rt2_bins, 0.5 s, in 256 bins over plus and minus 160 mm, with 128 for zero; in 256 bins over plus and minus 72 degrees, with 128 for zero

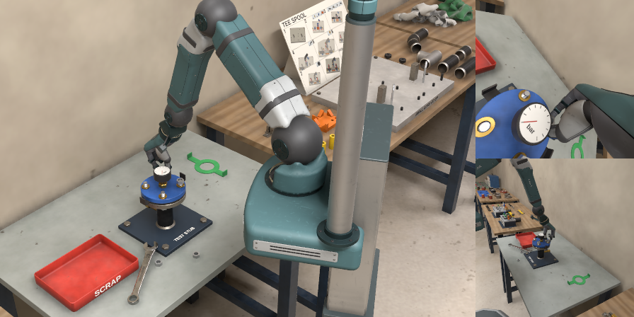R 483 -274 168, -19 -4 -98, 91 -38 -16, 8, tips 15 31 125, 15 63 126, 6 43 74. Base. Camera -112 1333 1333, 19 -81 -55, -97 -23 0

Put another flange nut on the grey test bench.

0 128 128 128 126 129 132 255 129 138 124 129 119 124 128 128 126 128 128 128
